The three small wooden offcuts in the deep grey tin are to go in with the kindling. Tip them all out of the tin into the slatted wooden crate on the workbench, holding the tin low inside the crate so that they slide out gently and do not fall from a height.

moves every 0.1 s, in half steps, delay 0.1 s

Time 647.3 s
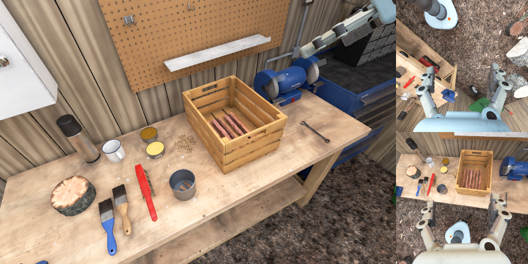C545 R556544344460575553582504557104e658508325 L496568172501600500466500406104e554490122

hold
R491504504500496500500
R475510510498492499500
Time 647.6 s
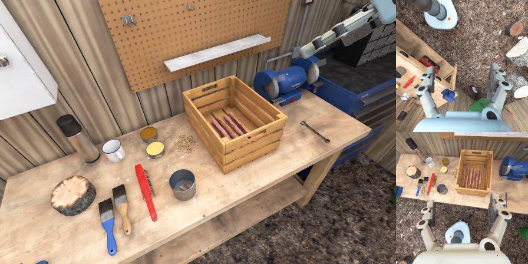C545 R556544344460575553582504557104e658508325 L496568172500600500466500406104e554490122

R454524519496484499500
R433538526494476498500
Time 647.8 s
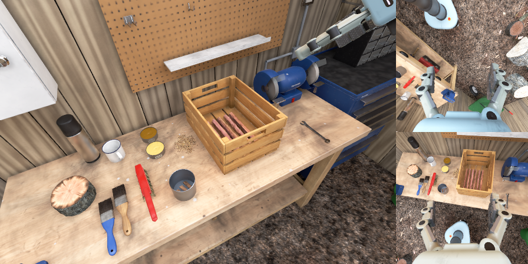C545 R552546346457576549579505561104e654510331 L496568172500600500466500406104e554490122

R421556527494470500500
R413568523495466503500
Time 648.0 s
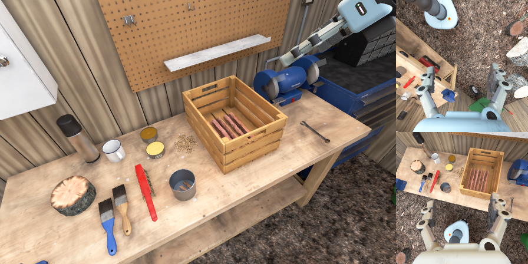C545 R544551349453577543572506569104e648516343 L496568172500600500466500406104e554490122

R414578515499466504500
R417584508501468504500
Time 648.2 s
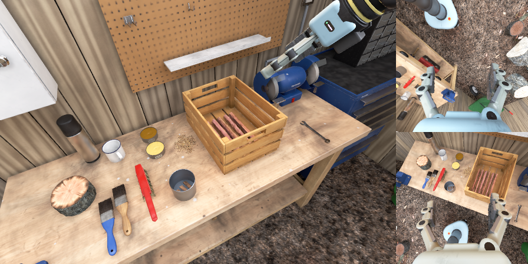C545 R537557351448577537565508575104e644521349 L496568172500600500466500406104e554490122

R422588498500468506500
R425592495500468508500e426658570
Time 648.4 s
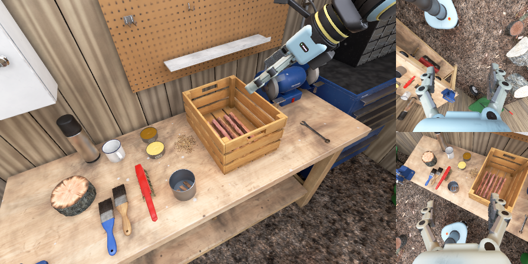C545 R527568351442576529554509584104e633538362 L496568172500600500466500406104e554490122

R427596494500470508500e437652546
R434598491502472509500e451628522
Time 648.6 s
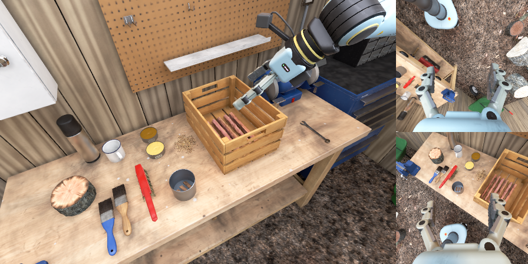C545 R519577351437574523544510589104e627554367 L496568172500600500466500406104e554490122

R438598486502472509500e461642506
R442600485503474511500e460660488
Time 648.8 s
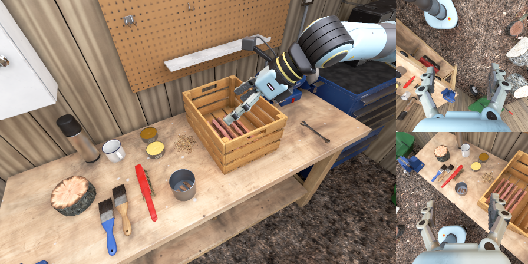C545 R513587350433572516535511593104e623568368 L496568172500600500466500406104e554490122

R443602487503476511500
R445606488503478513500
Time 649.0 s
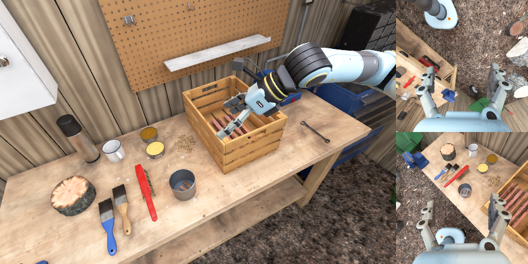C545 R507598348429570511526511596104e619585365 L496568172500600500466500406104e554490122

R448606486503478513500
R452606487503480513500
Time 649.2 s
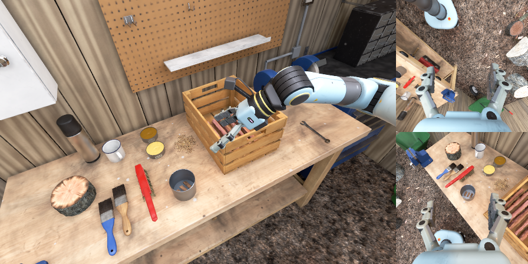C545 R503606347426567507520512597104e618592363 L495568172500600500466500406104e554490122

R453606490504482516500
R454608494504484516500
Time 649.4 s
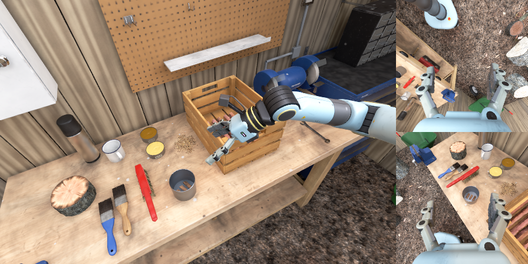C545 R498616346423564502513512598104e616607356 L496568172500600500466500406104e554490122

R459610500506488518500
R463610507508492518500
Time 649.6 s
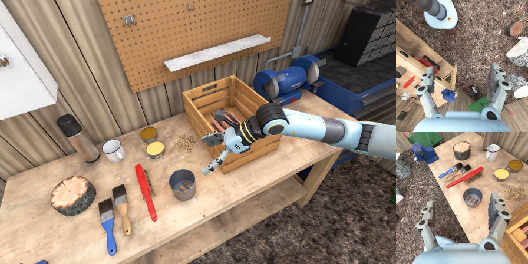C545 R492630346418558498505511599104e614622343 L496568172500600500466500406104e554490122

R471610515509496521500
R477610523509498523500
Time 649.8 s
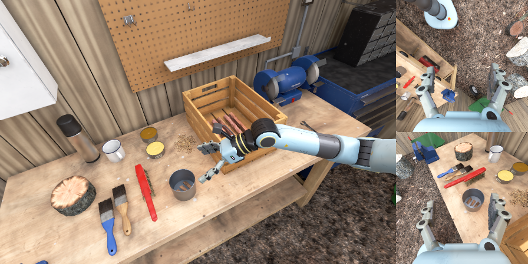C545 R489641347415552498503508600104e614629335 L496568172500600500466500406104e554490122

R486606531510504523500
R495598536511508521500
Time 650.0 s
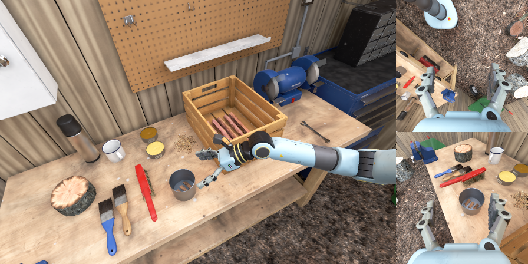C545 R487649349412547499502506600104e615631332 L496568172500600500466500406104e554490122

R500578533510512519500
R503558528509512515500
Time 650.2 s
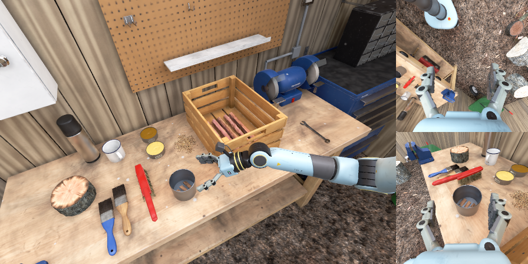C545 R487659353408540503505503600104e615634327 L496568172500600500466500406104e554490122

R502534517506510510500
R502516509
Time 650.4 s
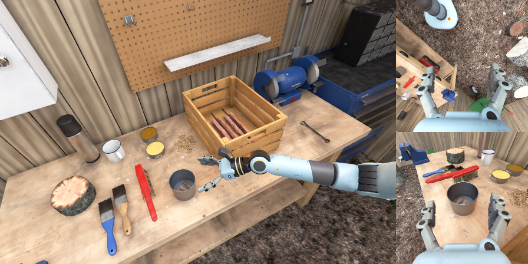C545 R487665355407535508509500600104e615637322 L496568172500600500466500406104e554490122

hold
hold
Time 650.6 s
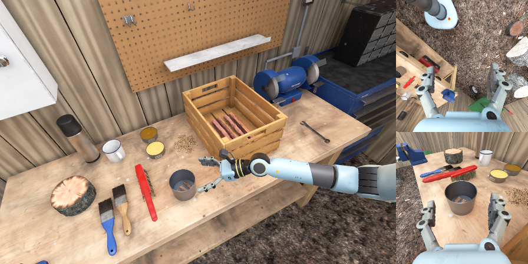C545 R487665355407534509510500600104e615637322 L496568172500600500466500406104e554490122

R500498500
R498500499
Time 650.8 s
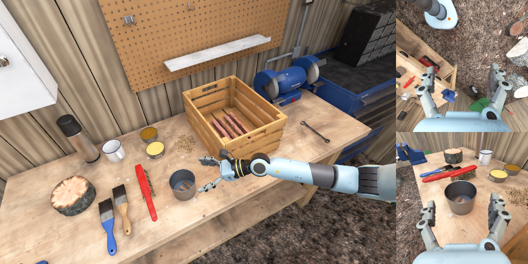C545 R487665356407534509510500600104e615637322 L496568172500600500466500406104e554490122

R492508500
R484518500
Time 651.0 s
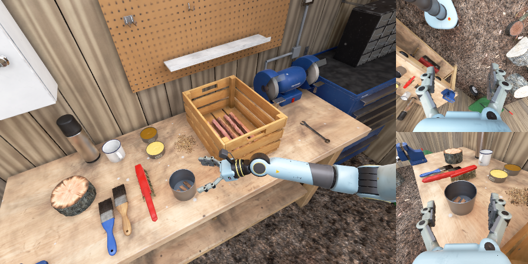C545 R487666356407534509510500600104e614637322 L496568172500600500466500406104e554490122

R478532498500498500500
R471544499
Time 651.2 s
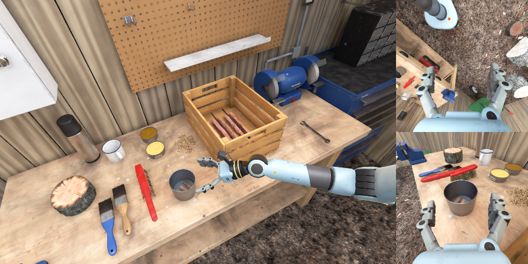C545 R485668355406534509510500600104e612638321 L496568172500600500466500406104e554490122

R461552500
R454554503
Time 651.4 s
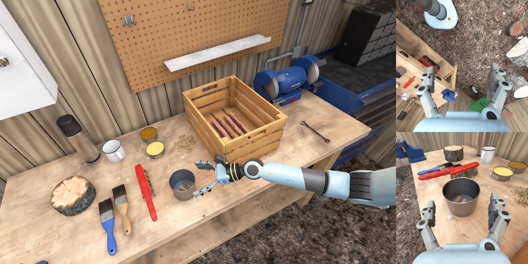C545 R482673355406534508509500600104e608639319 L496568172500600500466500406104e554490122

R450546503
R451532504
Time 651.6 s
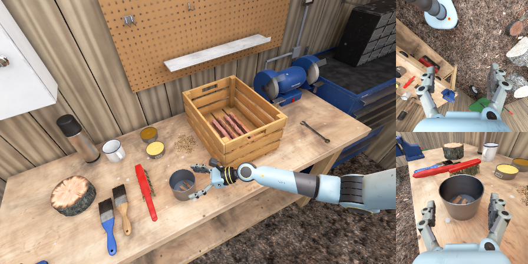C545 R475679356406534508509500600104e598641316 L495568172500600500466500406104e554490122

R460516504
R472508503
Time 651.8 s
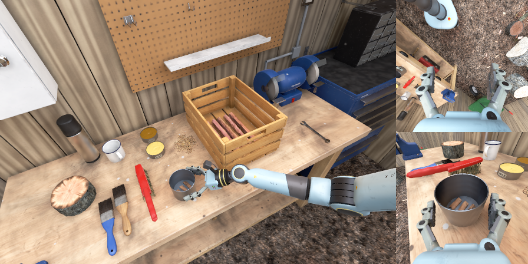C545 R472681356406534508509500600104e595640316 L495568172500600500466500406104e554490122

R485504502
hold
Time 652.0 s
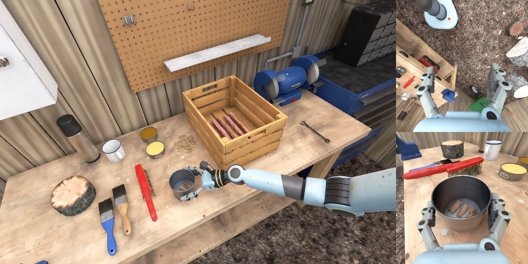C545 R469681356406534508509500600104e591640316 L495568172500600500466500406104e554490122

hold
hold
hold
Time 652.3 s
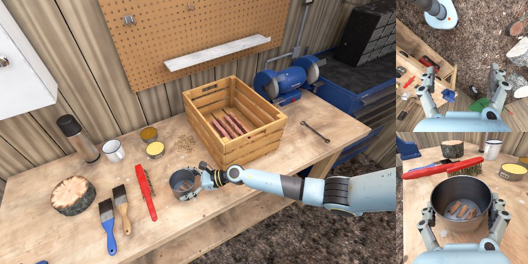C545 R469682356406534508509500600104e590640315 L496568172500600500466500406104e554490122

R500498500502500501477
hold
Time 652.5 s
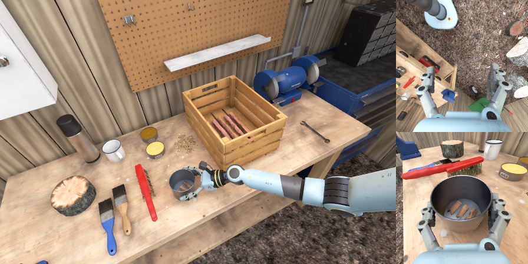C545 R469682356406534508509500600103e590640315 L496568172500600500466500406104e554490122

R500498500500500500500
hold
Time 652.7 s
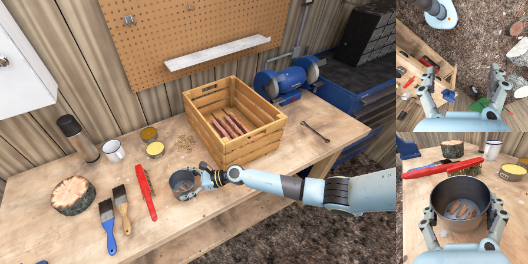C545 R469681356406534509509500600098e590640315 L496568172500600500466500406104e554490122

hold
hold
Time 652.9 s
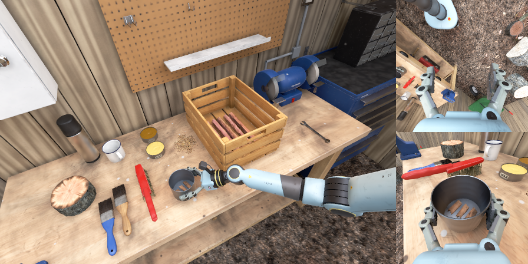C545 R469681356406534508509500600096e590640315 L496568172500600500466500406104e554490122

R500486500502500499500
R500466500505498497500
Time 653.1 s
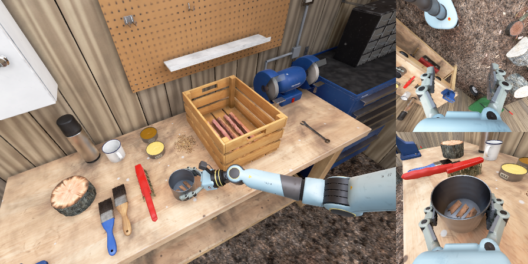C545 R469681356406534508509500600096e590640315 L496568172500600500466500406104e554490122

R502438494510494494500
R504416486515490491500
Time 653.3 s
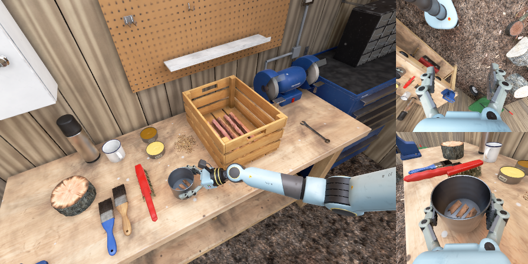C545 R469677356407535508508498600096e591640316 L495568172501600500466500406104e554490122

R504398486520488487500
R503392495522486481500
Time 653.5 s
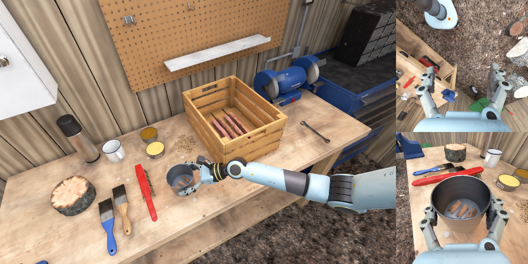C545 R469666355409540507503489599096e594639318 L496568172501600500466500406104e554490122

R505390514522484479500
R506394533520486478500
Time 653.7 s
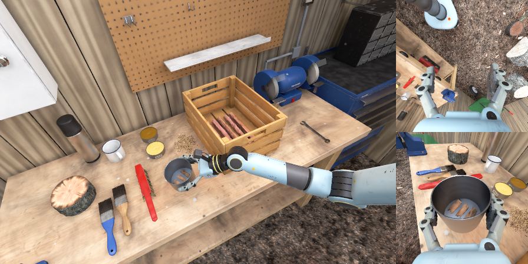C545 R470655355412546506497482598096e594637323 L496568172501600500466500406104e554490122

R514400551520486480500
R523408564519488482500
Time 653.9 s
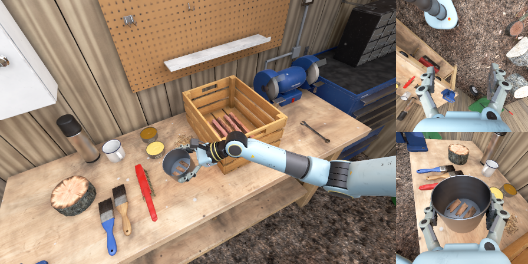C545 R471647358414551506493477597096e593635326 L495568172501600500466500406104e554490122

R530418574519488484500
R535426581519490484500
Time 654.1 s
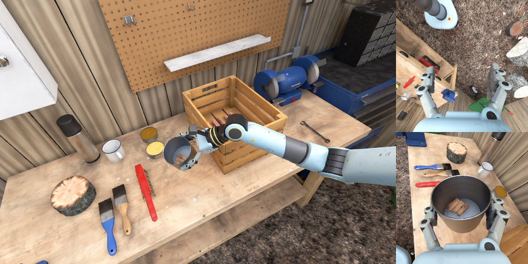C545 R473639365417556506487471595096e593630334 L495568172501600500466500406104e554490122

R538432586518490486500
R541438587518492488500
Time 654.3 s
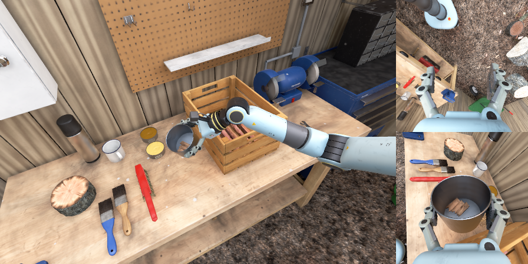C545 R477631374420560506482466592096e593624342 L496568172501600500466500406104e554490122

R545444590519494490500
R548450593519494490500
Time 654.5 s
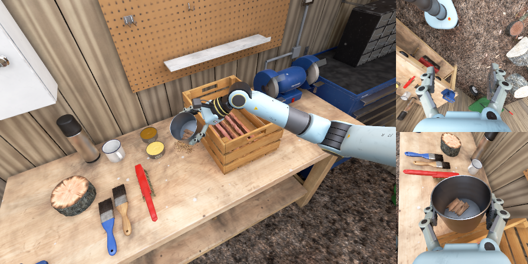C545 R481625383422562507478461589096e595617349 L495568172501600500466500406104e554490122

R552458596519494490500
R553464597519494490500
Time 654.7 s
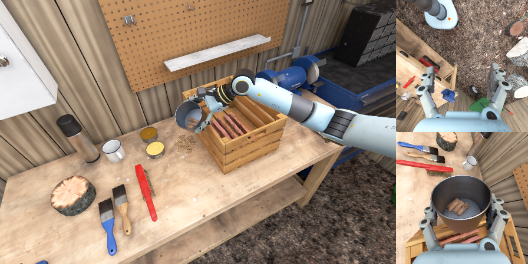C545 R487620395425565510473455585096e598608356 L496568172501600500466500406104e554490122

R555476599519496490500
R555490599521496491500
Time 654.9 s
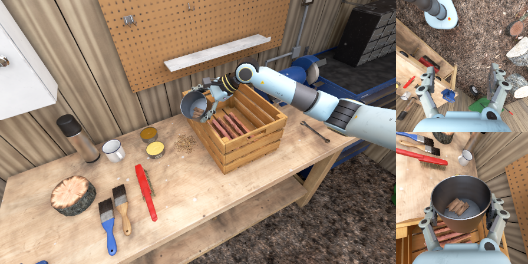C545 R491617402426566512470452582096e600605358 L495568172501600500466500406104e554490122

R555510597521496491500
R554528595521494491500
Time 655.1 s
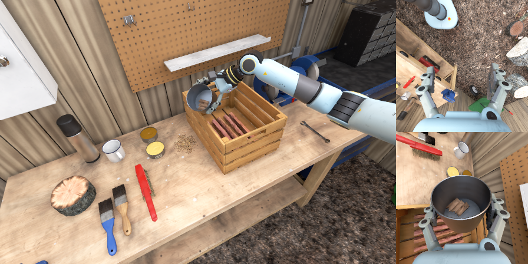C545 R497617412428567516467447578096e602601361 L496568172500600500466500406104e554490122

R548544585519496490500
R541554573517496490500
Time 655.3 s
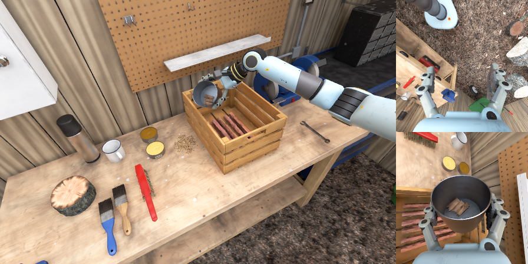C545 R503622424430569519463442573096e603598362 L496568172500600500466500406104e554490122

R530552553515498491500
R520540534510498494500
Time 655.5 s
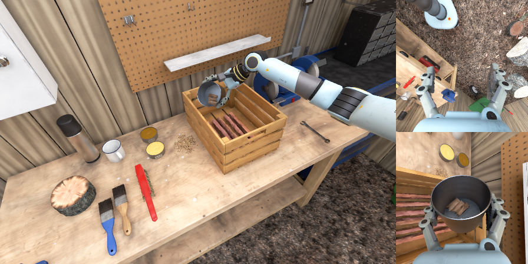C545 R506626429431570521461440570096e602598362 L496568172500600500466500406104e554490122

R511522515
R505506505502500499500
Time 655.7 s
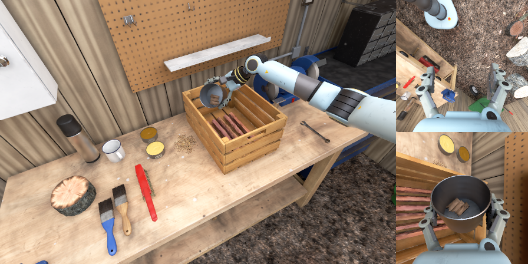C545 R508630432432570523460439568096e601599361 L495568172500600500466500406104e554490122

hold
hold
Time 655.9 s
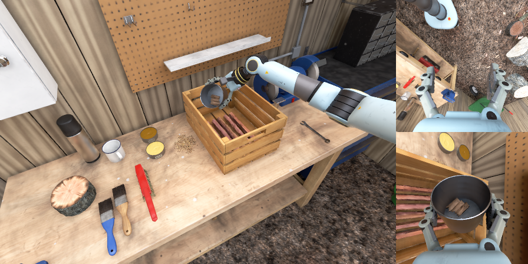C545 R508630432433570523459438568096e601599361 L496568172500600500466500406104e554490122

hold
R501500498
R500502500
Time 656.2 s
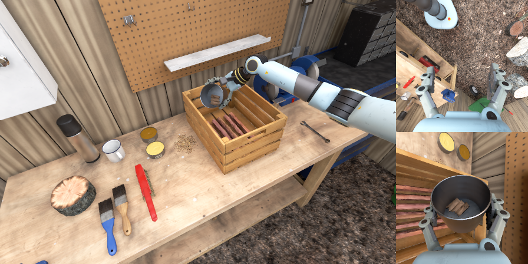C545 R508630432433570523459439568096e601599361 L495568172500600500466500406104e554490122

R504512507502498499500
R510524517505498495500
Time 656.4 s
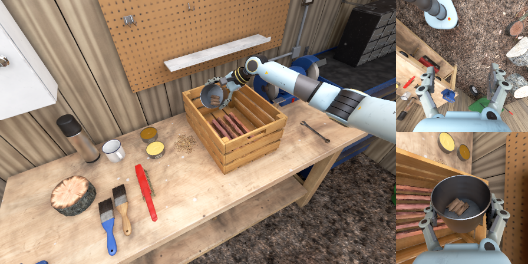C545 R508630432433570523459438568096e601599361 L496568172500600500466500406104e554490122

R518546525510496492500
R523564533513494491500
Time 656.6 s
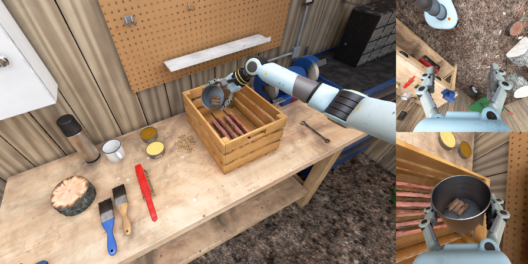C545 R509634434434571524457438566096e600600361 L496568172500600500466500406104e554490122

R524580535516494488500
R522588535519492484500
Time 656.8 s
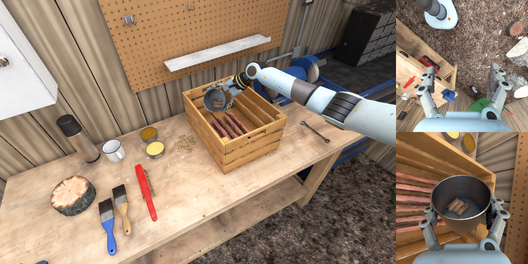C545 R512641438435572525454436562096e598601360 L496568172500600500466500406104e554490122

R522592528522490481500
R520586526524490479500
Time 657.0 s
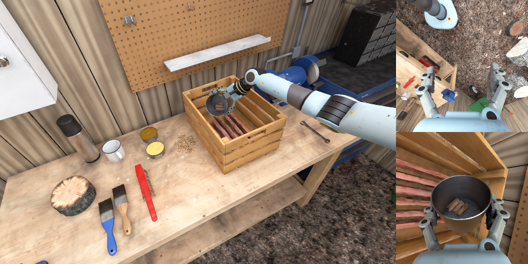C545 R514650441438574528448435556096e594602359 L496568172500600500466500406104e554490122

R519574523526488478500
R517560521528486478500
